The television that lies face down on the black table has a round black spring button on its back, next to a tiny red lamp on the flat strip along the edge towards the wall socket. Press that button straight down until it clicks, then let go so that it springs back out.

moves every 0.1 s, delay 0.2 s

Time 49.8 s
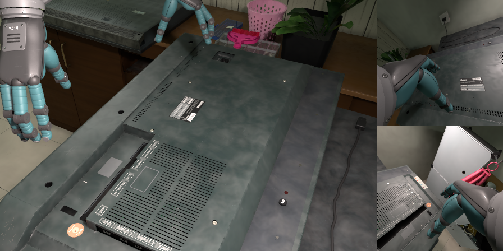C541 R446587362512599511495512401096t515488623i521606624m504606625r487607622e365524334 L496597443497600491400497497096t515512623i521394624m504394625r487393622e489549536

hold
B505500500
B518500500
B535500500
B548500500
B552500500
B547500500
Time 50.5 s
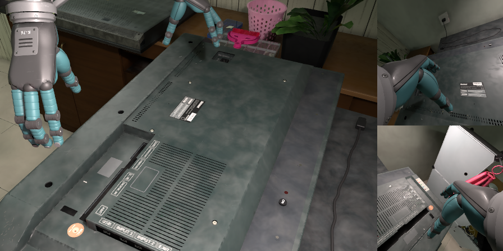C541 R454588358512599511495512401096t515488623i521606624m504606625r487607622e371525331 L503597439497600491400497497096t515512623i521394624m504394625r487393622e495549533

B532500500
hold
hold
hold
hold
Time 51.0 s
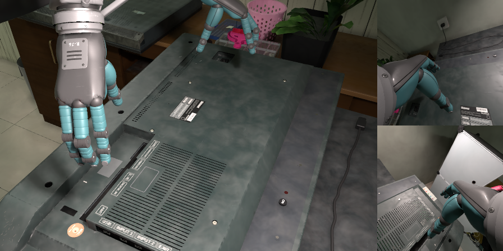C541 R470587350512599511495512401096t515488623i521606624m504606625r487607622e388524322 L519596431497600491400497497096t515512623i521394624m504394625r487393622e512549524

hold
hold
hold
Lt503498501i500498499
Lt530479502i501490496m500493499r500498499
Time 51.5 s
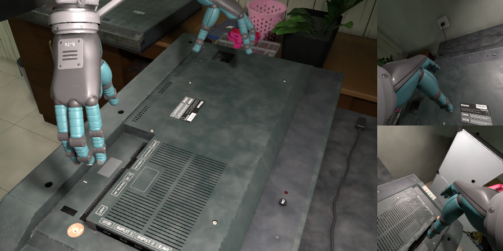C541 R468587350512599511495512401096t515488623i521606624m504606625r487607622e387524323 L518597431497600491400497497096t515512623i521394624m504394625r487393622e512549525

Lt556449491i503474485m500482496r499488496
Lt556421471i505467477m500468489r497480491
Lt522410454i505472477m500463480r496468480
Lt490431460m500476485r496475482
Lm501489491
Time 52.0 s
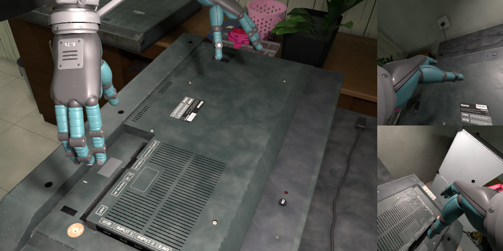C541 R469587350512599511495512401096t515488623i521606624m504606625r487607622e388524323 L518597431497600491400497497069t578453608i525368609m504369619r486378616e512549525

Lt488488494i500498498m501495496r499499499
Lt494502503i494517514m500514510r500507507
Lt493517511i491551527m499562519r502545520
Lt483532511i491579523m500599492r505587502
Lt472543503i496570510m502586457r507590465
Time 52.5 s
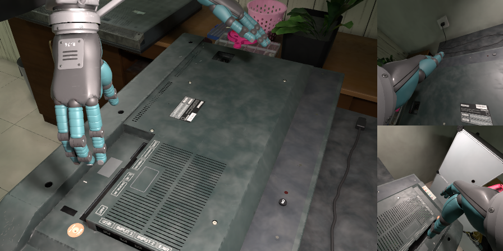C541 R469587350512599511495512401096t515488623i521606624m504606625r487607622e388524323 L518597431497600491400497497024t560402579i523368609m504358612r483363606e512549525

Lt469540493m506545451r506556447
Lt479527495i500515497m503510476
Lt489513496i500505499m500502493
Lt496503498i500503499m500500497r500500495
L502501495500502499500t498502498i501504499
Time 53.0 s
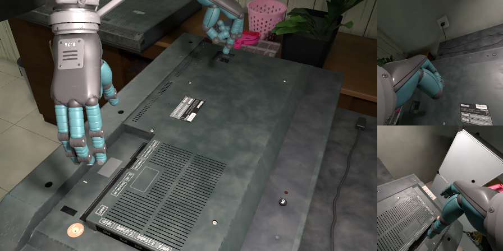C541 R469587350512599511495512401096t515488623i521606624m504606625r487607622e388524323 L518597431497600491400497497000t524453583i516447626m506456578r490460569e512549525

L506504485500507498500i501504499
L511507472500511497500
L516511460500514496500
L519513453499516495500
L520515451499517495500e501505468
